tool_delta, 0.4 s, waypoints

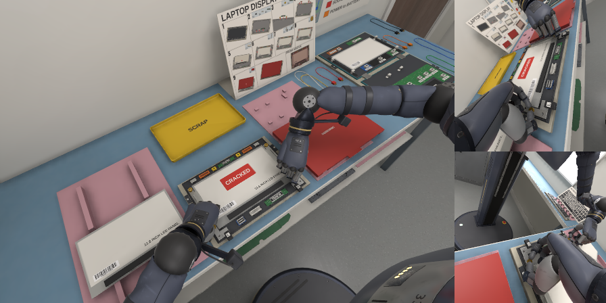R 164 632 354, -2 100 -6, -30 -7 -95, 0, tips 17 35 106, 19 56 108, 6 44 64, -10 41 57, -21 41 52. L -70 630 204, 1 100 6, -25 6 -97, 0, tips 17 -35 106, 19 -57 107, 6 -43 70, -10 -41 62, -22 -40 56. Base. Camera 634, -4 82 58, 100 5 0

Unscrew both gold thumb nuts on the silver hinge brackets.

R501502500500504447500t501511494i503489494m500501499r500502499l500501499 L499502501501497445499t501495498i501505498m500500499r500500499l500500500 B500500500
